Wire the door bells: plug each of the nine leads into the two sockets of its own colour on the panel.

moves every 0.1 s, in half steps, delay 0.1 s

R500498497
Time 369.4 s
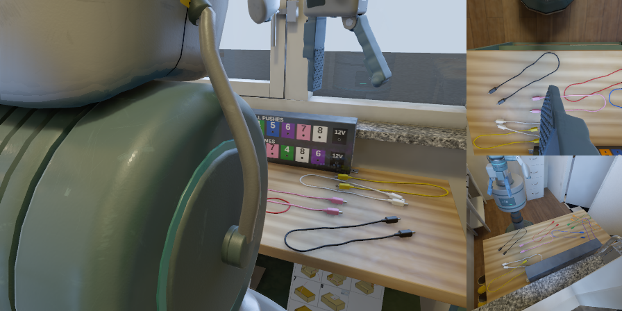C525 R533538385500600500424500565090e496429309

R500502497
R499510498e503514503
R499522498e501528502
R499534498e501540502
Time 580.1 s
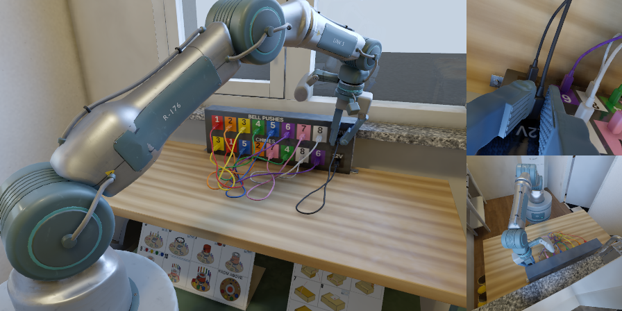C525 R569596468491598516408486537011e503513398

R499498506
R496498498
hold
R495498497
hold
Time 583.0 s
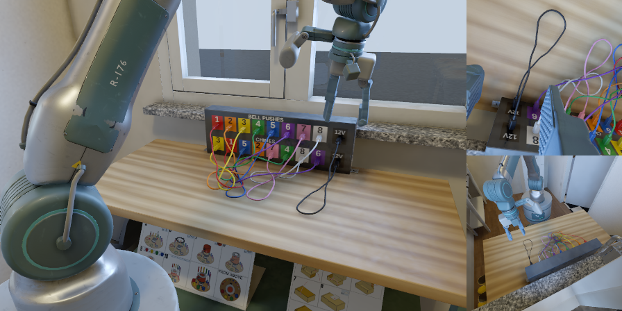C525 R554567435492598518408486536060e481480372

hold
hold
hold
hold
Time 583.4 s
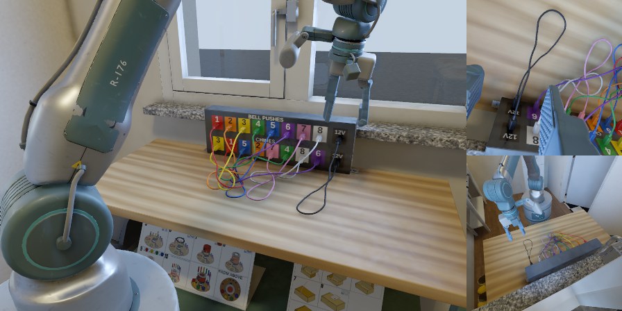C525 R554567435492598518408486536060e481480372

done
